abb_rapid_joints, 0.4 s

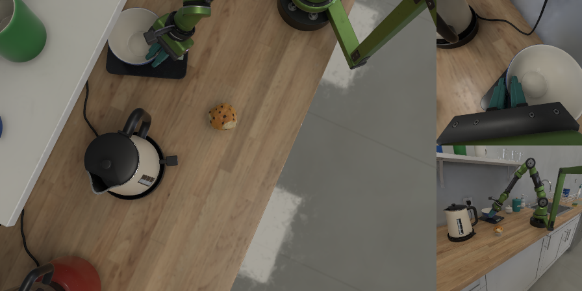R joints 5 21 9 127 11 -5 148, 455 28 76, 60 6 -80, 36 -91 20, 13. Camera 429 404 1081, -5 -10 -99, -93 36 1
MoveAbsJ [5.3,20.7,8.9,127.0,11.0,-5.1,148.2], vmax, fine, tool0;
g_MoveTo 13.3;

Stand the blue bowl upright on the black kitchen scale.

MoveAbsJ [9.1,22.2,12.5,127.4,10.4,-7.4,149.2], vmax, fine, tool0;
g_MoveTo 0.0;
